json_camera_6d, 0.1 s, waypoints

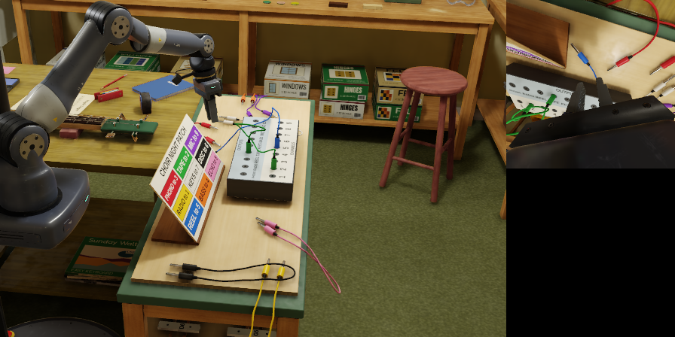R -124 -157 2010, 15 91 39, -41 -30 86, 24. Base. Camera 998, 2 -87 -49
{"arm": {"position": [-0.124, -0.157, 2.010], "rotation": [-0.898, 0.290, -0.332, -0.415, -0.302, 0.858], "gripper": 0.024}, "base": [0.000, 0.000, 0.000]}

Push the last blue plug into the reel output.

{"arm": {"position": [-0.107, -0.114, 2.038], "rotation": [-0.708, 0.149, -0.691, -0.694, -0.327, 0.641], "gripper": 0.024}, "base": [0.000, 0.000, -0.001]}
